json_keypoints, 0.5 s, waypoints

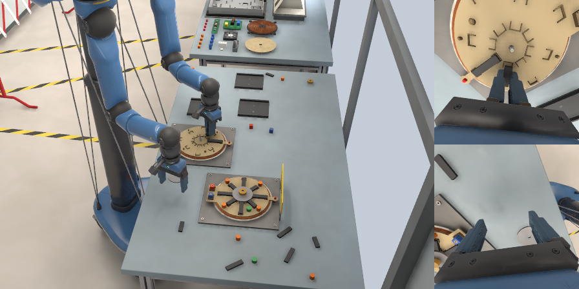R 397 -350 930, 0 0 -100, -100 10 0, 84. L 387 10 914, 0 0 -100, -88 47 1, 14. Base. Camera 1037 -1415 2174, -30 70 -65, 92 40 0
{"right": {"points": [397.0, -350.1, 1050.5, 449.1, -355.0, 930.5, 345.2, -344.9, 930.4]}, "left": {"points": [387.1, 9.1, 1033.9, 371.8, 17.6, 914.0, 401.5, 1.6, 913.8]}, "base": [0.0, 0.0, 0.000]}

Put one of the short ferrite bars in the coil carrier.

{"right": {"points": [397.3, -349.9, 1050.4, 449.3, -354.8, 930.5, 345.4, -344.7, 930.4]}, "left": {"points": [387.9, 7.6, 1028.9, 378.6, 12.5, 909.0, 396.2, 3.0, 908.9]}, "base": [0.1, 0.0, 0.000]}
